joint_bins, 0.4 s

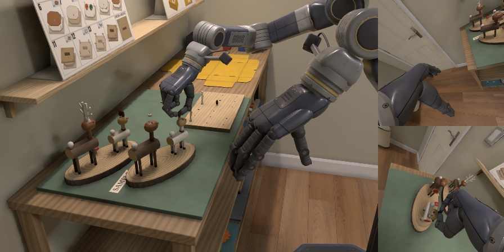R joints 29 66 -75 88 55 -62 14, 561 -19 128, 6 5 -100, 76 64 8, 1, tips 18 35 107, 19 56 108, 6 45 64, -10 42 58, -22 41 52. L joints 85 57 -48 123 60 -106 19, 374 380 233, 0 0 -100, -99 -17 0, 96, tips 15 12 123, 21 -106 124, 4 -106 125, -13 -107 122, -28 -104 102. Torso joints 560. Base. Camera 475 897 565, 5 -89 -45, -100 -4 -3

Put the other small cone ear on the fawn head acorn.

128 128 128 128 128 128 128 16 128 127 129 128 130 128 128 128 132 128 127 131 128 127 130 128 128 128 128 128 128 128 255 128 128 128 128 128 128 128 128 128 128 128 128 128 128 128 128 128 128 128
